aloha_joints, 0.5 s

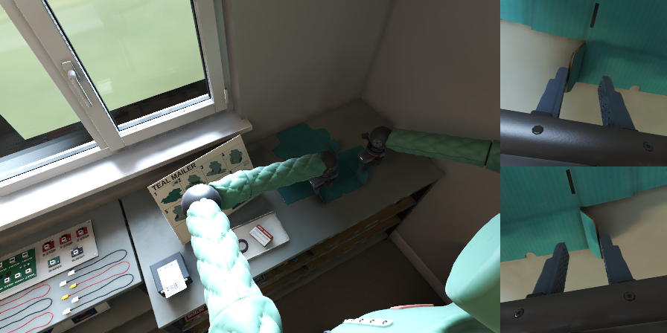R joints 63 57 -88 93 78 -67 26, 745 -397 75, -1 9 -100, 19 -98 -9, 37. L joints 69 11 -99 87 69 -71 91, 703 -177 76, 2 -9 -100, 19 -98 9, 36. Torso joints 845. Base. Camera 112 257 1180, 58 -13 -80, -26 -96 -4
[1.199, 0.198, -1.720, 1.513, 1.197, -1.241, 1.584, 0.33, 1.091, 1.000, -1.534, 1.632, 1.358, -1.177, 0.456, 0.34, 0.845, 0.000, 0.000, 0.000]

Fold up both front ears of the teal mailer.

[1.113, 0.221, -1.659, 1.500, 1.137, -0.985, 1.535, 0.22, 1.003, 0.984, -1.455, 1.574, 1.624, -1.082, 0.278, 0.21, 0.842, 0.000, 0.000, 0.000]
